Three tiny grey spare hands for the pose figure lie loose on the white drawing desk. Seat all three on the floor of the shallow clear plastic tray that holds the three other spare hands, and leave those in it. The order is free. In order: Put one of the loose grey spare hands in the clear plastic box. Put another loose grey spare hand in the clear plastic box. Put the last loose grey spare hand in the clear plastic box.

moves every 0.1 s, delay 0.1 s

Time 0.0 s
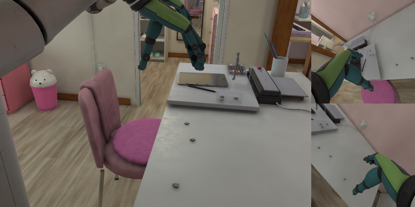C525 R507539390500600500599500517096t515488623i521606624m504606625r487607622l472604602e442521316 L514539493500600499401500484096t515512623i521394624m504394625r487393622l472396602e434520548

hold
Lm500502500
Li498500500m500519499r500511501l500502501
Li496500500m500544485r500542494l502524507
Li495500500m502555462r502563467l506554496
Lm502540457r503550448l507560468
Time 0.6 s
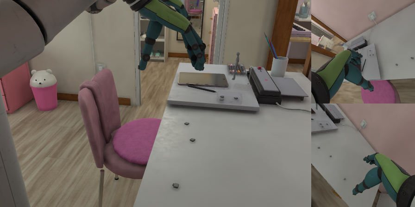C525 R507539390500600500599500517096t515488623i521606624m504606625r487607622l472604602e442521316 L514539493500600499401500484085t515512623i518395624m504429617r487424620l473412608e434520548

Li498500500m502517470l505538455
Ll501511465
Lm500501494l500500486
Li500501500m500500495r500499495l500499494
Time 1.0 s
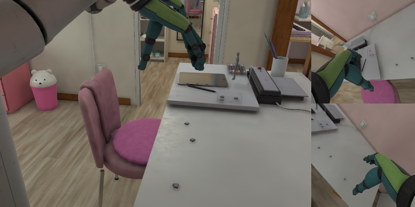C525 R507539390500600500599500517096t515488623i521606624m504606625r487607622l472604602e442521316 L514539493500600499401500484071t515512623i515395624m506457579r490461571l478462564e434520548

L501507498500502500500t500494501i500506501
L503518494500504500500t500489501i500511501
L505530490500508500500t500488501i500514498
L507538486500513500500t500489499i500514492
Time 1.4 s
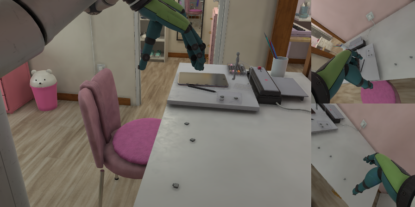C525 R507539390500600500599500517096t515488623i521606624m504606625r487607622l472604602e442521316 L515544491500600499401500488058t515504624i515404625m506457574r490460566l478461560e434522548

L507542485500516500500t500489493i500514485
L508541486500516500500t500487485i500511486
L507539487500517500500t500490484i501510491
L506536488500517499500t501491489i502510497
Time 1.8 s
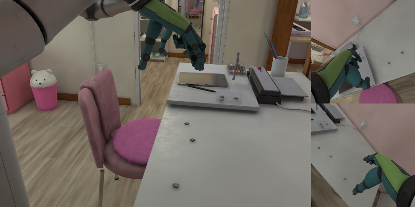C525 R507539390500600500599500517096t515488623i521606624m504606625r487607622l472604602e442521316 L518562485499600500401499511032t516487614i516423609m506457574r490460566l479461560e433528546

L506536488500517499500t501489495i501506499
L506535488500517500500t501490499i500505500
L506536488500517500500t500499499i500504499
L506536488500517499500t500497498i501509497m500500497r500500497l501499498
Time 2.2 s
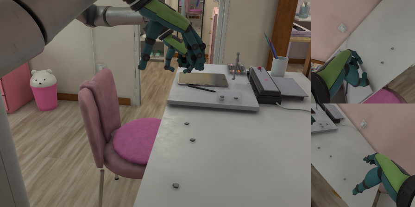C525 R507539390500600500599500517096t515488623i521606624m504606625r487607622l472604602e442521316 L521578479499600500407499537017t517476607i517431608m506457574r490460566l479461560e433534543

L506537487500517500500t500501500i500501500m500499500r499500500l500499500
L507540486500518500500t501497500i500498501m500500501r500500501
L508541486500516500500t500497500i500501500m500500501r500500501l500500501
L508541486500514499500t501498500i500498500m500500501
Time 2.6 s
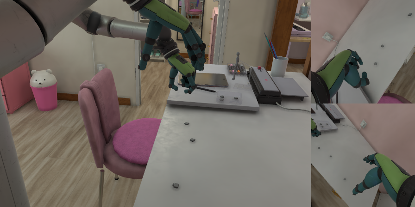C525 R507539390500600500599500517096t515488623i521606624m504606625r487607622l472604602e442521316 L524595473499600500420499560015t517475606i518434607m506457574r490460566l478461560e435541538

L506537487500511499500
L504529490500506500500t500501501
L503518494500503500500
hold
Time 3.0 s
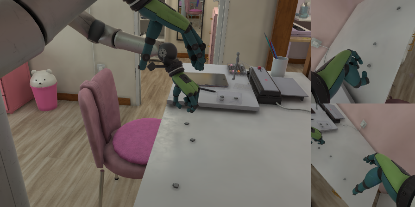C525 R507539390500600500599500517096t515488623i521606624m504606625r487607622l472604602e442521316 L526609468499600500429499570014t517474606i518432607m506456574r490460566l479461560e439548530

L501501500
L500500500
hold
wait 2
L502507496
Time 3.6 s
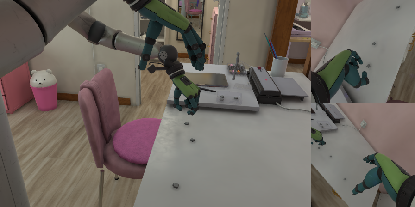C525 R507539390500600500599500517096t515488623i521606624m504606625r487607622l472604602e442521316 L527610468500600500429500571015t517474607i518432607m506456574r490460566l479461560e439549529

L504513492
L505516491
L504517493499501500500
L502515496
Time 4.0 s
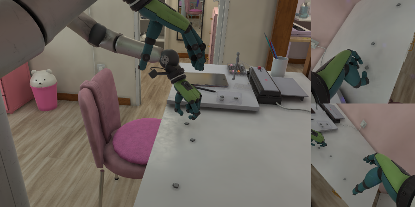C525 R507539389500600500599500517096t515488623i521606624m504606625r487607622l472604602e442521316 L528614465500600500429500571015t517474607i518432607m506456574r490460566l479461560e440551526

L501511499
L500509499
L500507500
L500504500
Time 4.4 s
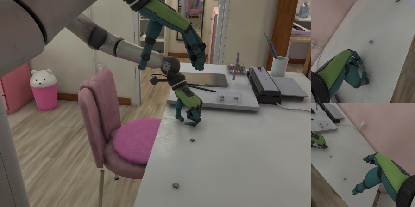C525 R507539390500600500599500517096t515488623i521606624m504606625r487607622l472604602e442521316 L528620464500600499430500571015t517474607i518432607m506456574r490460566l479461560e441553523

hold
hold
Lt500495500i500504501
hold
Li500504501
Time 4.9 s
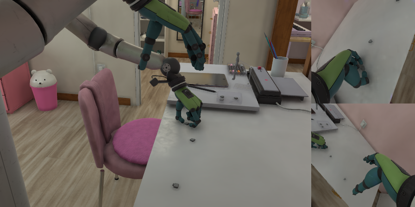C525 R507539390500600500599500517096t515488623i521606624m504606625r487607622l472604602e442521316 L529620464500600499430500571012t517472607i518434607m506456574r490460566l479461560e441554523

Li500505500
Lt500499500
Lt500498500i500505500
Lt500497500i500504501
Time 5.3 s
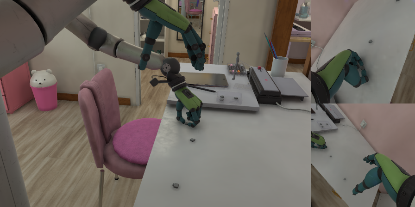C525 R507539390500600500599500517096t515488623i521606624m504606625r487607622l472604602e442521316 L529621464500600499430501571006t517469606i518439607m506456574r490460566l479461560e441554522

Lt500497500i500504501
Lt500501500i500501500
Lt501499498i501502498m500500498r500500499l500500499
Lt501497498i501503498m500500497r500500497l501500497
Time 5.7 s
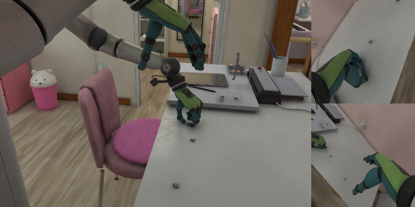C525 R507539390500600500599500517096t515488623i521606624m504606625r487607622l472604602e442521316 L529620464500600499430501571004t517468607i518441608m506456574r490460566l479461560e441554522

Lt501496498m500500497
Lt500497499i500503499m500500497r500500497l501500497
Lm500500497r500500497
Lm500500497l500500498
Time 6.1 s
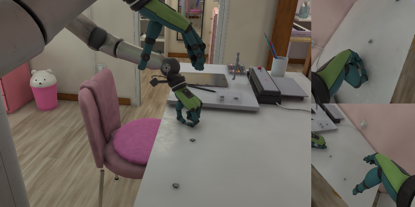C525 R507539390500600500599500517096t515488623i521606624m504606625r487607622l472604602e442521316 L529621464500600499430500571003t518467606i519442607m506456570r490460562l479461556e441554523

Lm500500497r500500497l500500498
hold
L500500501m500500497r500499498l500499498
L500496501
L500490500
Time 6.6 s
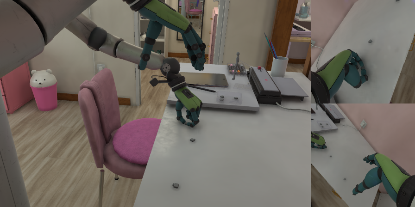C525 R507539390500600500599500517096t515488623i521606624m504606625r487607622l472604602e442521316 L528621464500600499430500571003t518467606i518441607m506456566r490460559l479460554e441554523

L500484500t500497499i501504499m500499499r500499499l500499499
L501476500500497500500
L501466500500492500500
L504460503500488500500
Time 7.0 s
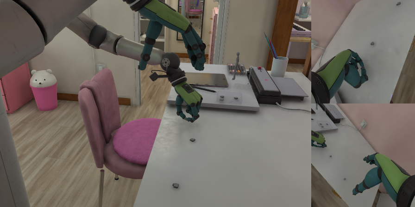C525 R507539390500600500599500517096t515488623i521606624m504606625r487607622l472604602e442521316 L528616464500600500429500571003t518467606i519442608m506456565r490459558l478459552e441551525

L509461508500485500500
L516468514500484500500
L521477519500483500500
L523487522500483500500
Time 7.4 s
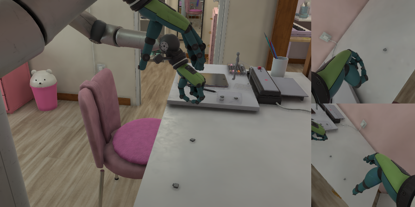C525 R507539390500600500599500517096t515488623i521606624m504606625r487607622l472604602e442521316 L531599467500600500417500556003t518467606i519442608m506455564r490458558l478459552e441547528

L524492522500483500500
L524496522500483500500
L525497522501483500500
L524499523501483500500
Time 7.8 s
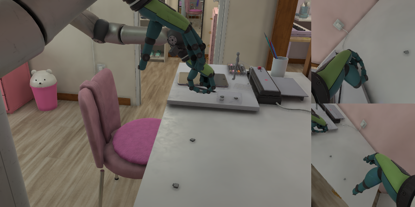C525 R507539390500600500599500517096t515488623i521606624m504606625r487607622l472604602e442521316 L543594477500600499405500530003t518467606i519442608m506455564r490458558l478459552e445547526

L525499523500483499500
L526500525500483499500
L528501526501483499500
L529503527501484500500
